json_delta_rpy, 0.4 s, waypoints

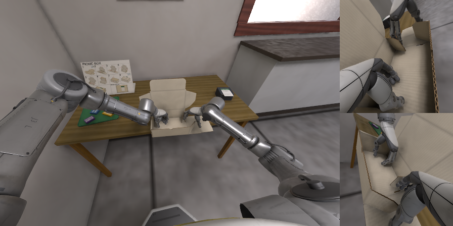R 616 -265 846, 0 0 -100, 80 60 0, 104, tips 9 -10 133, 25 112 135, 7 113 135, -11 113 131. L 657 -59 821, -6 8 -100, -57 82 10, 40, tips 14 -23 134, 25 -79 135, 6 -79 135, -12 -79 131. Base. Head -11 44. Camera 133 -18 1445, 70 -13 -70, -19 -98 0

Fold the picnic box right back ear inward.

{"right": {"position": {"x": 14.2, "y": 48.2, "z": 0.0}, "rotation": {"roll": 0.0, "pitch": -0.3, "yaw": -7.7}, "thumb": {"thumb_x": 0.0, "thumb_y": -0.6, "thumb_z": 0.2}, "index": {"index_x": 0.3, "index_y": 0.4, "index_z": -0.1}, "middle": {"middle_x": 0.1, "middle_y": 0.3, "middle_z": -0.1}, "ring": {"ring_x": 0.0, "ring_y": -0.3, "ring_z": 0.0}}, "left": {"position": {"x": -6.3, "y": 5.5, "z": -15.3}, "rotation": {"roll": 1.9, "pitch": 1.2, "yaw": -0.6}, "grip": 0.24, "thumb": {"thumb_x": 0.2, "thumb_y": 0.0, "thumb_z": 0.0}, "index": {"index_x": 0.4, "index_y": 7.6, "index_z": 0.2}, "middle": {"middle_x": 0.1, "middle_y": 0.6, "middle_z": 0.2}, "ring": {"ring_x": 0.0, "ring_y": 0.7, "ring_z": -0.1}}, "base": {"forward": 0.1, "left": -0.1, "turn_left": 0.0}}
